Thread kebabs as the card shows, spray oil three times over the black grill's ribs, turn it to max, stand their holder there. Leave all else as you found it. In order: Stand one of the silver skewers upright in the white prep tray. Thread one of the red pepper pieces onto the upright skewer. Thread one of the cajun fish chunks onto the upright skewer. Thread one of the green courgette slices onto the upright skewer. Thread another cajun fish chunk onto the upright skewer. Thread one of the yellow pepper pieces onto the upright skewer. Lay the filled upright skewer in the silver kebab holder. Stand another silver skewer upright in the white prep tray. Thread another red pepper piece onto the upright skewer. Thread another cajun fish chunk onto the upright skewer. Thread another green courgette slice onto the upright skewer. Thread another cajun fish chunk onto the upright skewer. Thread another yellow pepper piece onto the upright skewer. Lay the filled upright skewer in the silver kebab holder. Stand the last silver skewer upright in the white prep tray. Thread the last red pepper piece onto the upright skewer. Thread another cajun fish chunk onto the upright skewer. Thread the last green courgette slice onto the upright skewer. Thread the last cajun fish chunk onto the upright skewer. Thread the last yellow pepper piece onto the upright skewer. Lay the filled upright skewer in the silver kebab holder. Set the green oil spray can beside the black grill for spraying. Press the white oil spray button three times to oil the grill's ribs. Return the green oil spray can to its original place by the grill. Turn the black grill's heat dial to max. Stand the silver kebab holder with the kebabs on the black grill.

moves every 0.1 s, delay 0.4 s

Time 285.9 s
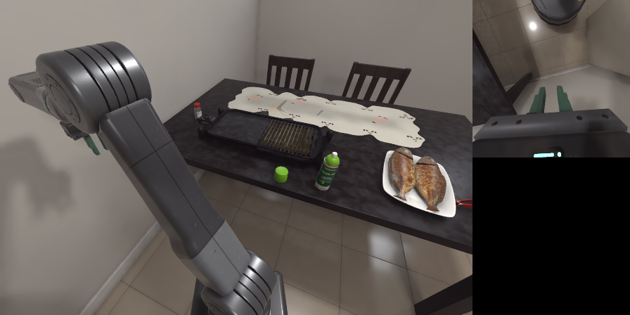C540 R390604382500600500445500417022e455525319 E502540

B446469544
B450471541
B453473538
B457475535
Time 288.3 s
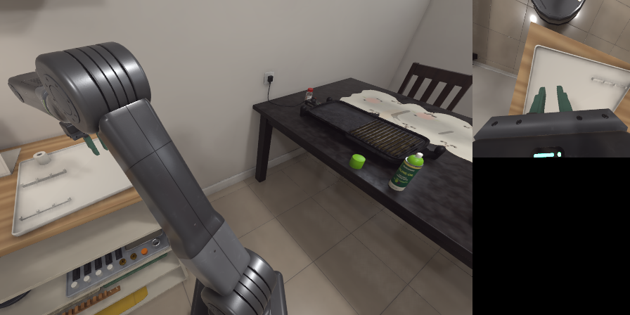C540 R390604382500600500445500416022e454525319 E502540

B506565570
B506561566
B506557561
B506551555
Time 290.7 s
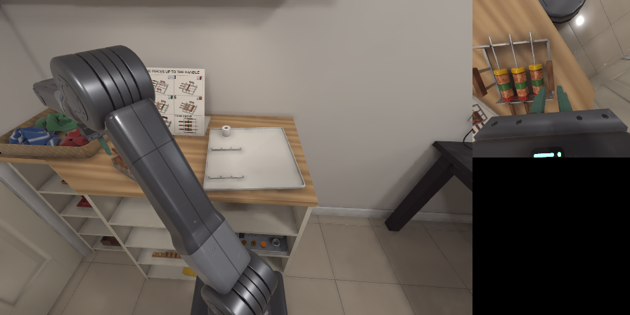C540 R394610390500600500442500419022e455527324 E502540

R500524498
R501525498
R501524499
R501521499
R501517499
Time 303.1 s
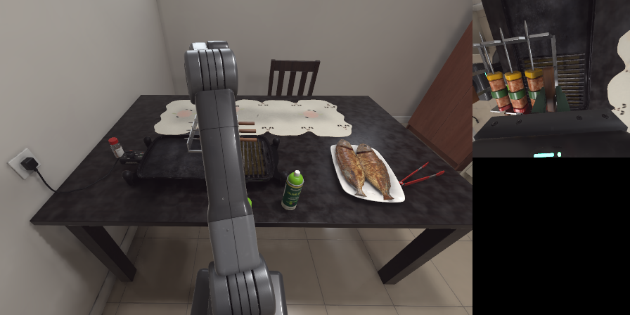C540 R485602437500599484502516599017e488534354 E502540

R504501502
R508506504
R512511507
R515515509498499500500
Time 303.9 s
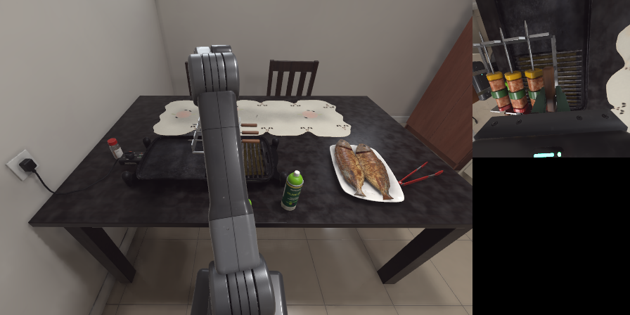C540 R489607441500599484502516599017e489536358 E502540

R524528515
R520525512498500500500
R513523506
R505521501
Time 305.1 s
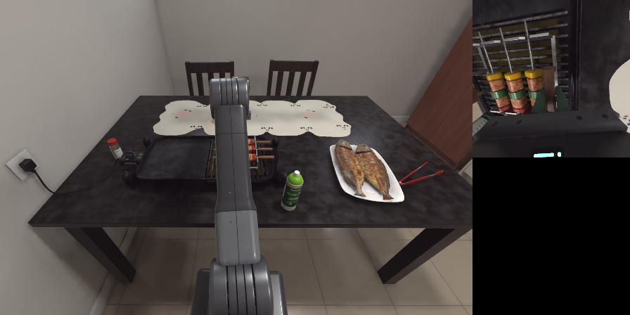C540 R506638454500599483500517599017e496554374 E502540

R500498500507499500500
R500498501507500500500
R500498500505500501500
R500500500505500500514
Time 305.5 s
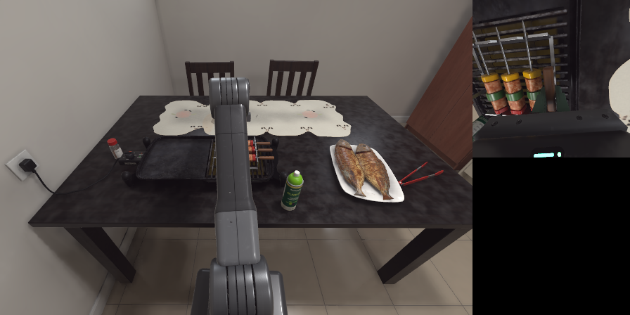C540 R506640454500599487500513599016e496553374 E502540

R501500499503500500508
hold
hold
hold
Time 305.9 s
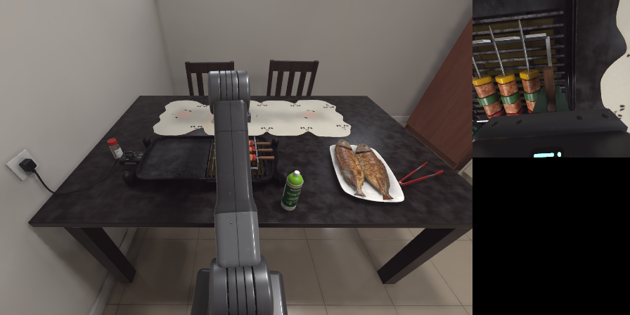C540 R506640455500600498499502600014e497548370 E502540

hold
hold
hold
hold
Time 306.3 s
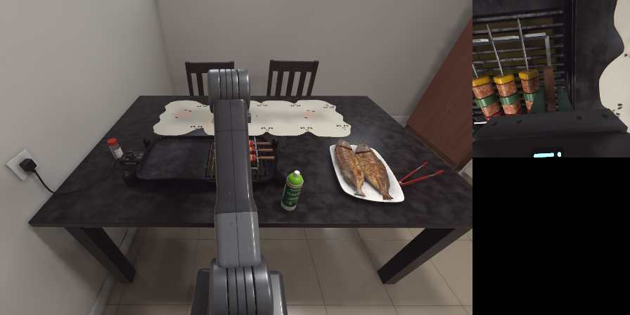C540 R506640455500600500499500600022e497547369 E502540

hold
R500499500
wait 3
R500492499
R500482499
R500472499
R500465497
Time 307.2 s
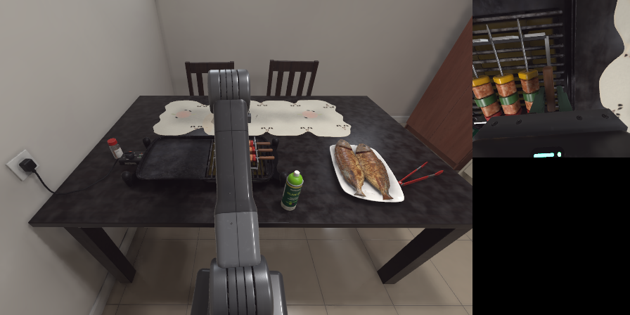C540 R506640455500600499499501600022e497547369 E502540

R499463484
R499464471
R499469469
R499475475
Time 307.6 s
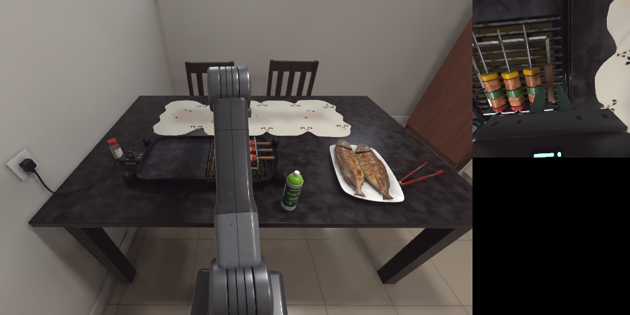C540 R506631455500600500499500600022e497545368 E502540

R500483483
R500489488
R500494493
hold
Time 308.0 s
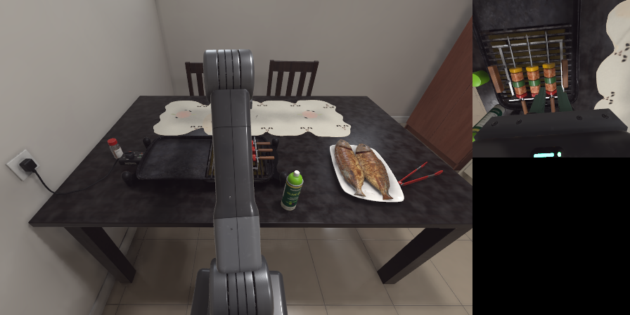C540 R506616445500600500499500600022e497534357 E502540

hold
hold
R496492493500500500540
R491484486500500500540
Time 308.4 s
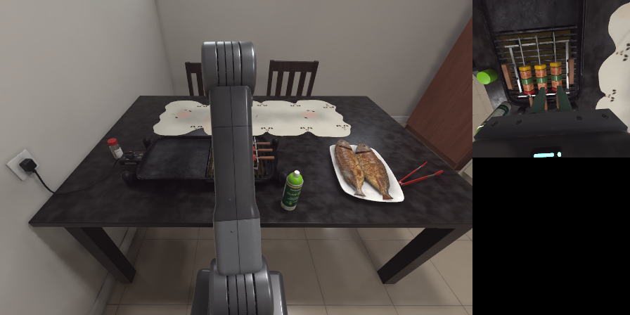C540 R506612440500600500499500600022e497530351 E502540

R486475479501500500540
R484472475500500500540
R485472475500500500540
R487477480500500500540
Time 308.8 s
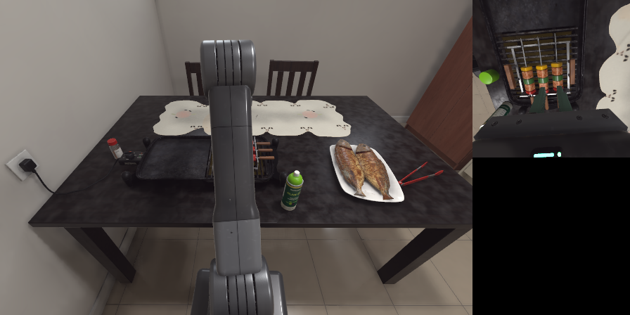C540 R505610438500600499499501600022e497529350 E502540

R491483485500500500523
R494489490
hold
R500498498
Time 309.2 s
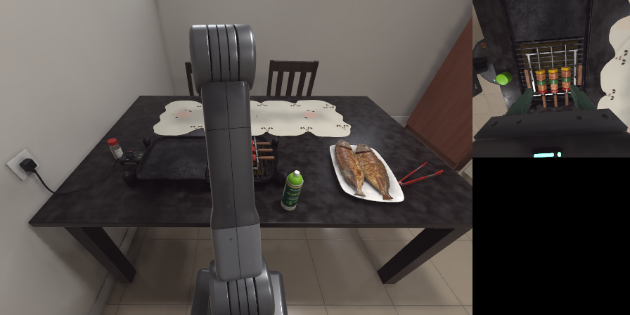C540 R498599429500600500499500600087e495522339 E502540

hold
hold
hold
hold
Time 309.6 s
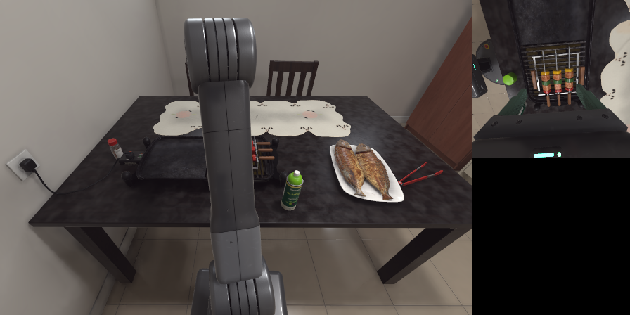C540 R496595426500600500499500600100e495519334 E502540

hold
hold
hold
hold
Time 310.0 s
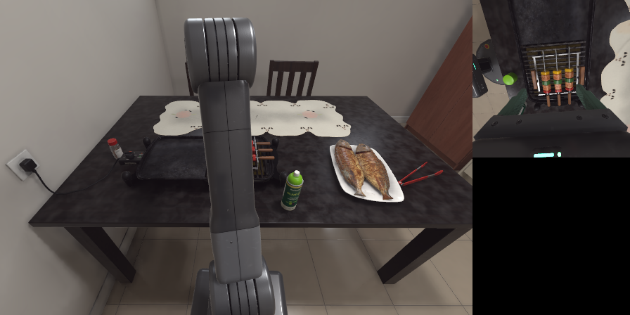C540 R496595425500600500499500600100e495519334 E502540

hold
hold
hold
hold
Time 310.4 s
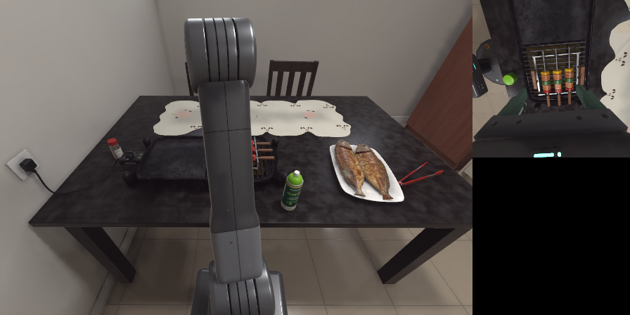C540 R496595425500600500499500600100e495519334 E502540

done
